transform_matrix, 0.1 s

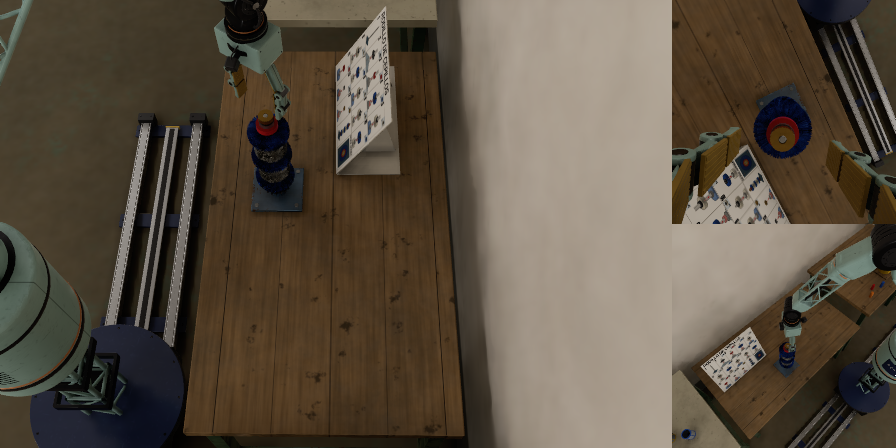R 503 -558 432, 1 -1 -100, 56 83 0, 108. Base. Camera -522 -760 1712, 47 1 -88, 1 -100 -1
matrix: -0.831 0.556 0.012 0.503 0.556 0.831 -0.007 -0.558 -0.014 0.000 -1.000 0.432; gripper: 0.108
base: 0.000 0.000 0.000

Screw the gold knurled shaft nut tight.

matrix: -0.831 0.556 0.005 0.490 0.556 0.831 0.001 -0.543 -0.004 0.003 -1.000 0.477; gripper: 0.112
